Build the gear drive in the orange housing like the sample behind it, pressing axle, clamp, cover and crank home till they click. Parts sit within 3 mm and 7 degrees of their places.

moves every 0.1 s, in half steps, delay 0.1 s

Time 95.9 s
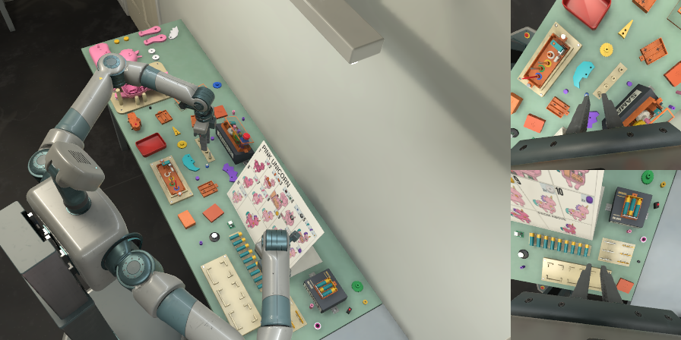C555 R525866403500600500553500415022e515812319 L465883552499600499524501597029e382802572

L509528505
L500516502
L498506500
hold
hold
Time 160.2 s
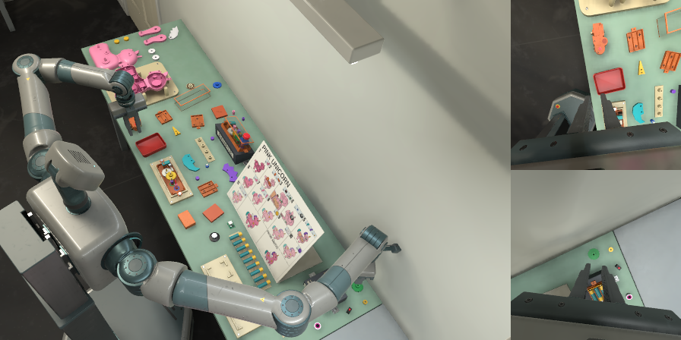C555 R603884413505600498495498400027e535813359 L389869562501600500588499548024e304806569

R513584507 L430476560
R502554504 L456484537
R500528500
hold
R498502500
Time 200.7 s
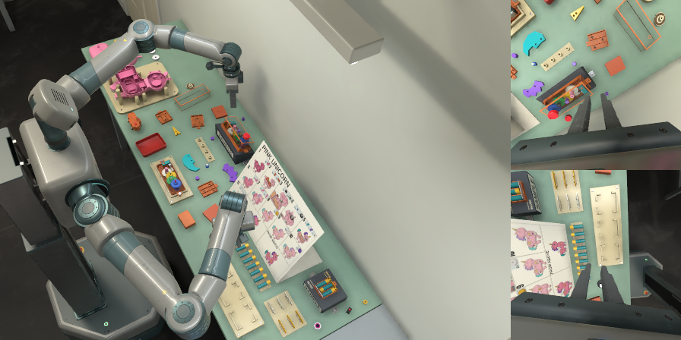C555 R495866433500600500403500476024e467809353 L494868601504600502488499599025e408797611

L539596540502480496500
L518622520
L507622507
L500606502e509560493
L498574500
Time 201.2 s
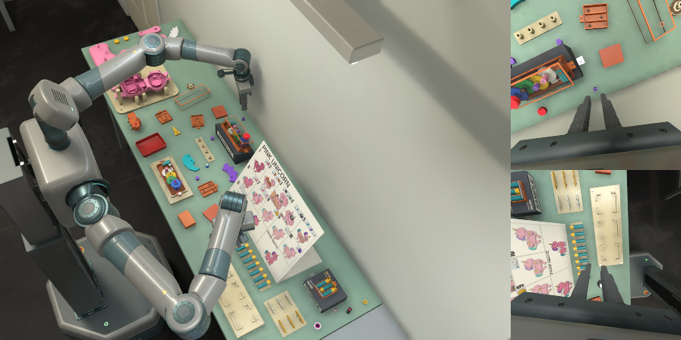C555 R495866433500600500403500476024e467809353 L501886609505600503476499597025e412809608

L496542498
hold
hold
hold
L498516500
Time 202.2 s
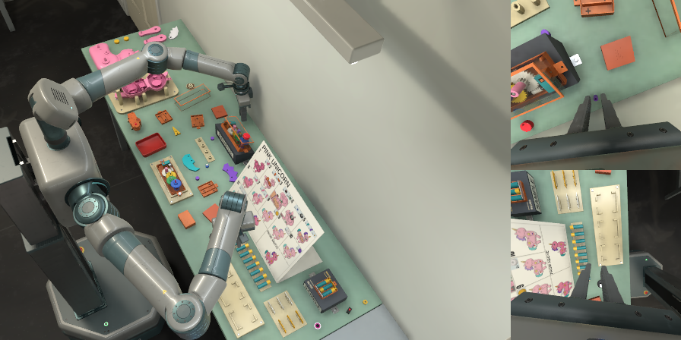C555 R495866433500600500403500476024e466808353 L501902608506600503476498597025e413818607

hold
L496498500500500500475
hold
hold
hold
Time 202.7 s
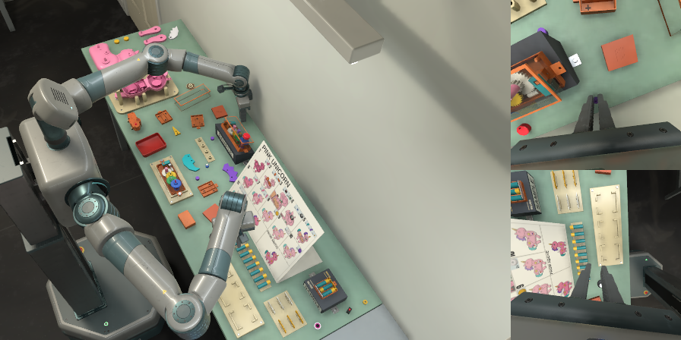C555 R495866433500600500403500476024e466808353 L501904608506600503476498597011e413819607

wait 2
L498462500
L498422500
L498382500e494434503
L496364498e494426501
L494356499e496422496
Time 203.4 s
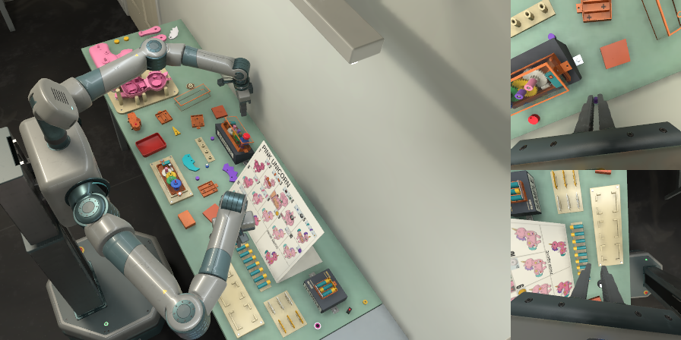C555 R495866433500600500403500476024e466808353 L501888608506600503476498597011e412810609

L489358493500504500500e498426496
L468386469500514502500e477436511
L443420440500528502500e463446526
L420456412498540502500
L407480399498546502500
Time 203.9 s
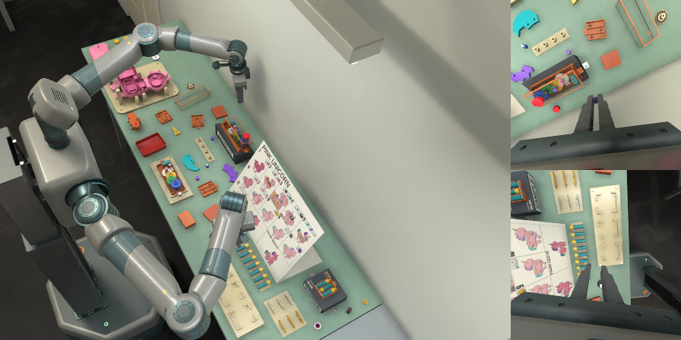C555 R495866433500600500403500476024e466808353 L496867602506600504486497599011e408798611

L402494392496550504500
L399500388498550504500e467490526
L399500388498552504500e470490521
L399500388498552502500e476490517
L399500388496552502500e483496512
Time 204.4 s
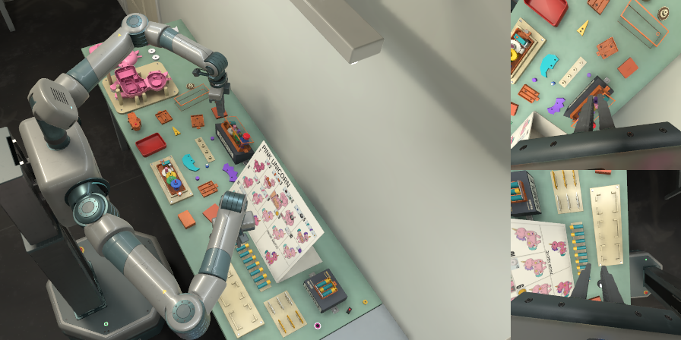C555 R495866433500600500403500476024e466808353 L477866579506600502521497598011e398793618

L399500388496550502500e492498505
L399500388496550502500e498496500
L399500388496550502500e505492493
L399500388496552502500
L399500388496552502500
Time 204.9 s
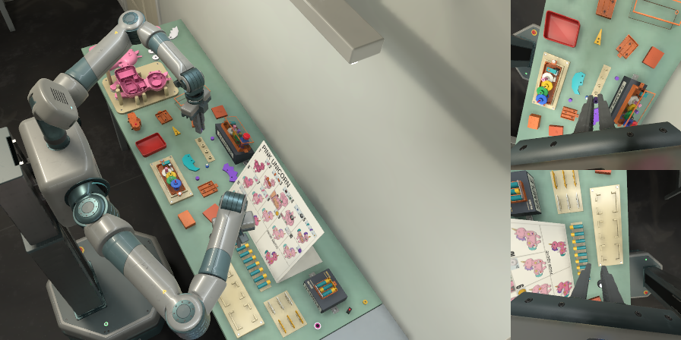C555 R495866433500600500403500476024e467808353 L455866554505600498557499582011e396791619

L399500386498552500500
L401502388498550500500
L402506390496550500500
L408514395496546500500e548500459
L429540421496536500500
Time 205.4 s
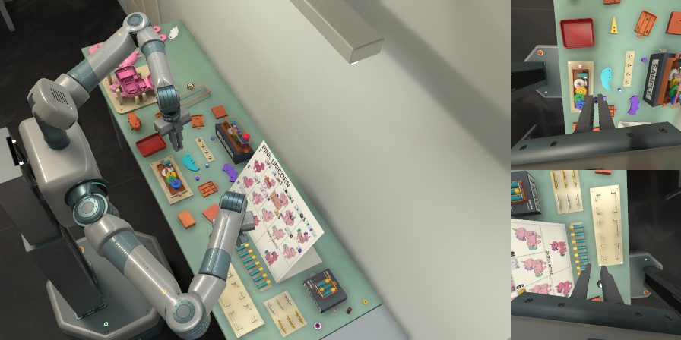C555 R495866433500600500403500476024e467808353 L435867531504600496582499557011e403790613

L454564451498522500500
L478586478
L489592491498504500500
L496580498
L496562500
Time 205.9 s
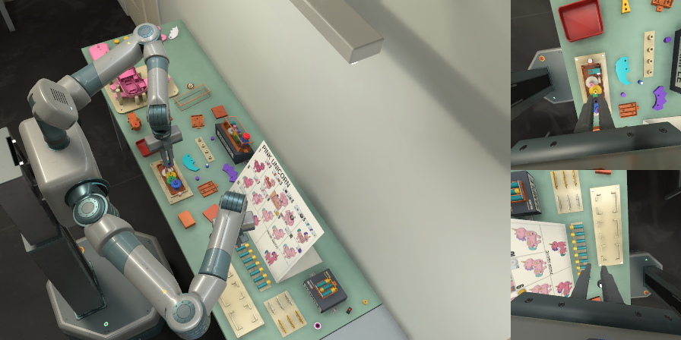C555 R495866433500600500403500476024e467808353 L430883525503600494588500548011e409800610

L498538500
hold
L498506500
hold
hold
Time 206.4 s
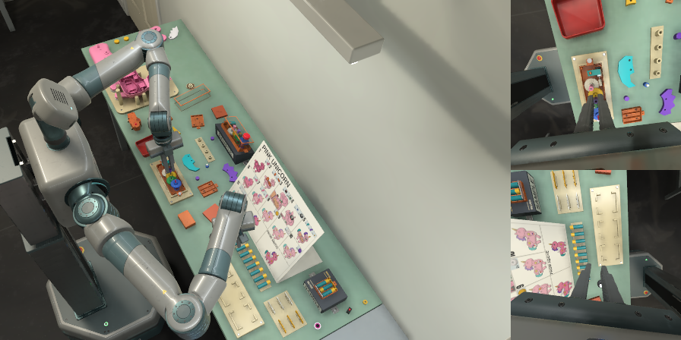C555 R495866433500600500403500476024e467808353 L430888525504600494588500548011e410804610

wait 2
L498502500
L498506500
L498510500
L498512500
L496512500
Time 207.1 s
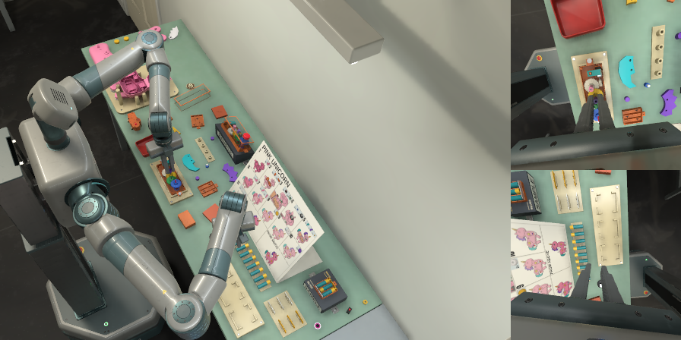C555 R495866433500600500403500476024e467808353 L430889525503600494588500548011e410806610

L496512500
L496512498
L498512498
L498510500
L498506500
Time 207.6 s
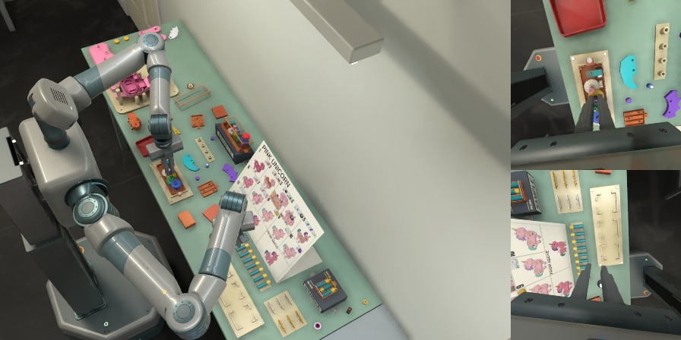C555 R495866433500600500403500476024e467808353 L430892524503600494588500548011e410807610

L496504500
hold
hold
hold
hold
hold
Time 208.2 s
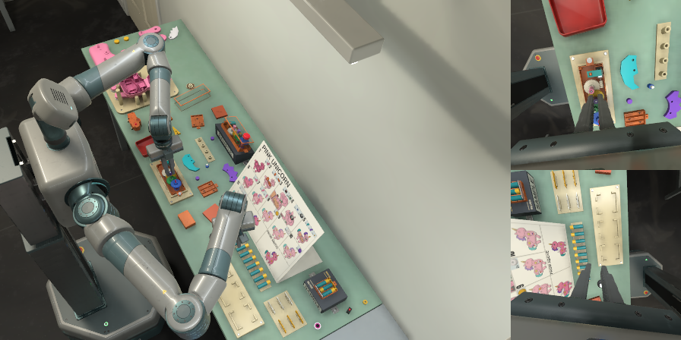C555 R495866433500600500403500476024e467808353 L429893524504600494588500548011e411808610

hold
L498500502
hold
hold
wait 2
R517502474500498500512 L496500500500500500511
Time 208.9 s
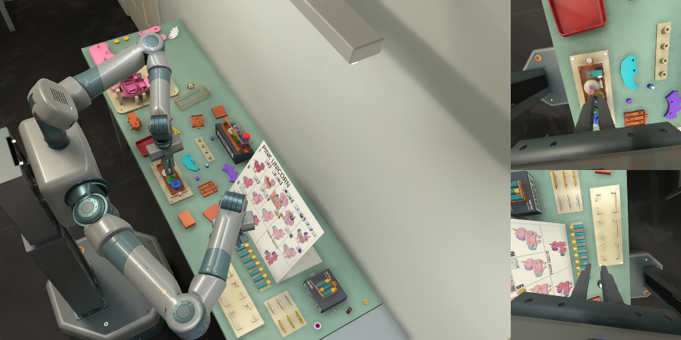C555 R495866433500600500403500476024e467808353 L429893524504600494588500548011e410808610

R539508448500494500500 L496498500
R562512419500492500500 L498482500
R572514404500490500500 L498462500
R577516395500488498500 L495434507
R577518393500488498500 L490418521e472434517
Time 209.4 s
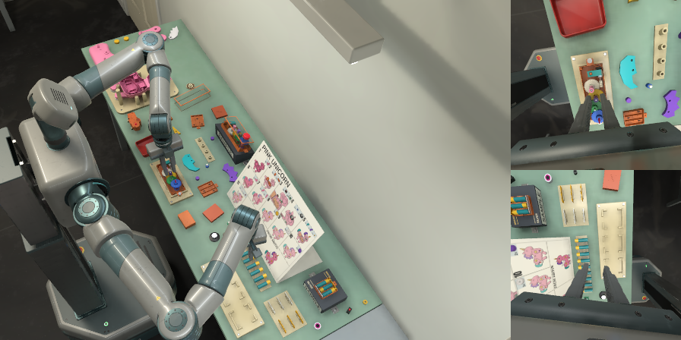C555 R505869420499600501404500471036e462810348 L429890524503600494588500548022e410807610

R577516395498488498500 L476424555502500500500
R579516395498488498500 L464442592502500502500
R579516395498488498500 L453464620
R579516395498490498500 L448474632502500502500
R579516395498490498500 L446480633502500502500
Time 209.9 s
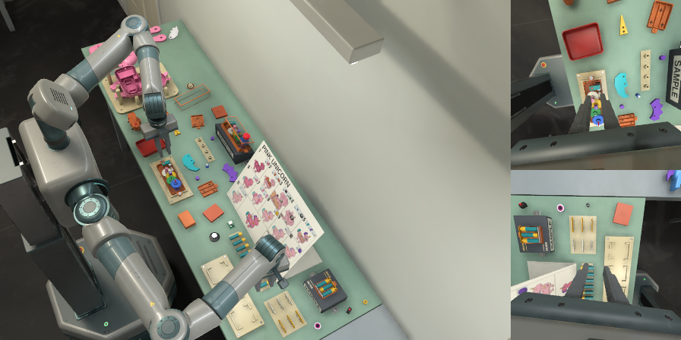C555 R522873398499600501407500463036e457812344 L424877540503600495588500548022e396797620

R579516395498488498500 L446482633
R581516395500488498500 L446482633504500502500e346502565
R579518395500488498500e526494521 L446482633504500502500e343502555
R577524397498490498500 L446482633
R574534403498490496500 L446482635504500502500
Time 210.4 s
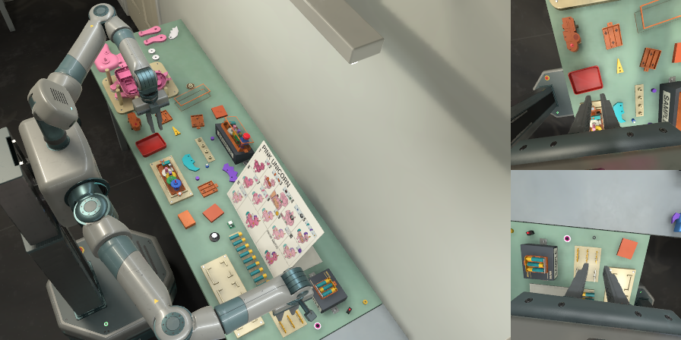C555 R539877376499600501410500456036e459813346 L413873567502600496588500548022e364797636

R555564430498492496500 L446482635
R532592458 L446482635504500504500
R512598483 L446480633
R504582496 L446480633
R500552500 L448482634504500502500
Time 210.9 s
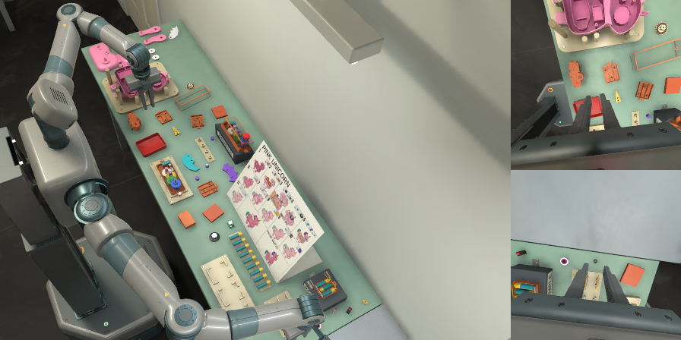C555 R549894364500600500412500452036e465815351 L401869597501600498588500548022e326803641

R498526500 L448482632e398518489
L454484616e420514489
L462488593504500502500e443510490
L476492559
hold
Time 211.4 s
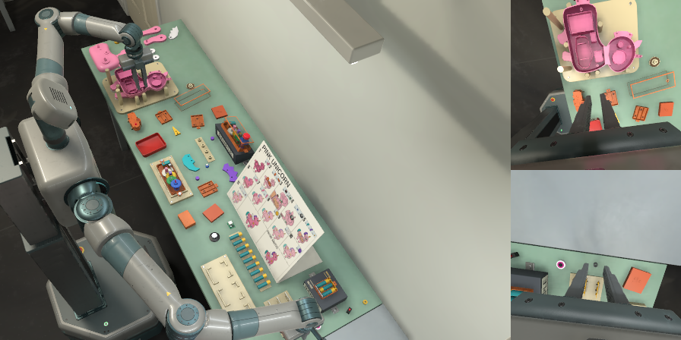C555 R549897364500600500412500452036e465816351 L392866620500600499588500548022e309806639

hold
hold
hold
R498512500500500500488
R500528500
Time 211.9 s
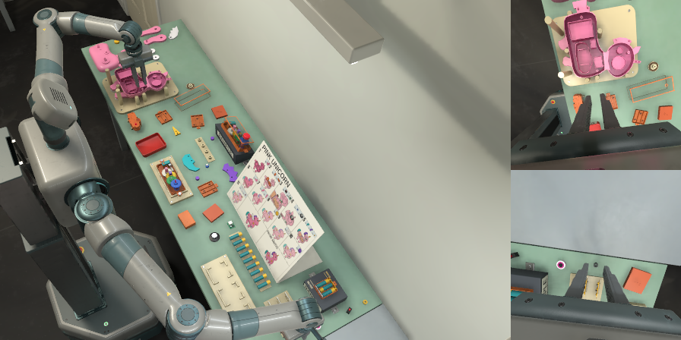C555 R549898364500600500412500452024e465816351 L391866621500600500588500548022e309806639

R500538498
R500536498
R500522498
hold
hold
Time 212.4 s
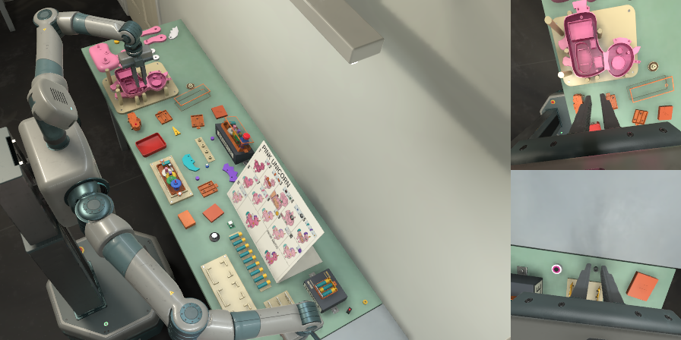C555 R549904364500600500412500452024e466818353 L392866621500600500588500548022e309806639

R498498502500500500476
hold
hold
hold
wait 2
R498460500
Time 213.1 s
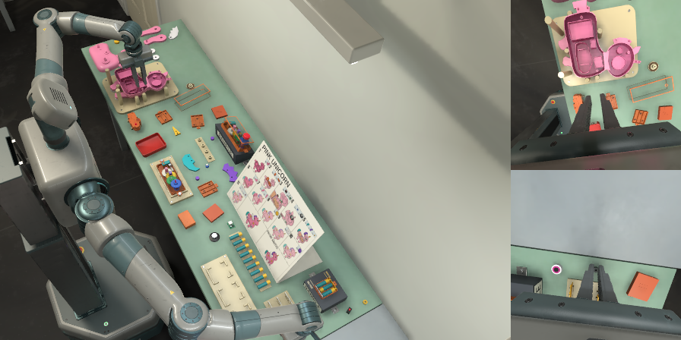C555 R549904364500600500412500452011e467818353 L392866621500600500588500548022e309806639

R498422500
R498382500
R492370505
R473384531
R450414562
